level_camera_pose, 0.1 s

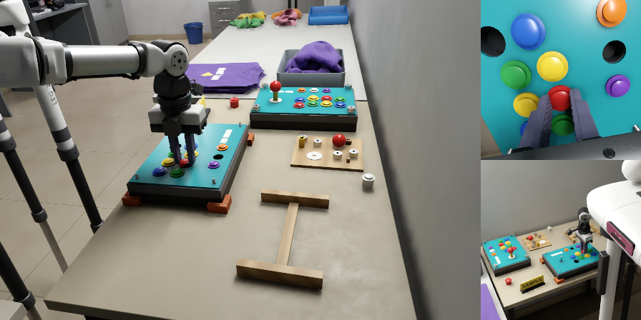R -153 409 687, 0 100 -1, 98 0 -21, 22. Base. Camera 480, -4 52 85, 100 7 0
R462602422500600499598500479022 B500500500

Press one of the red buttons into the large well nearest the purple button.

R462607422500600499598500479000
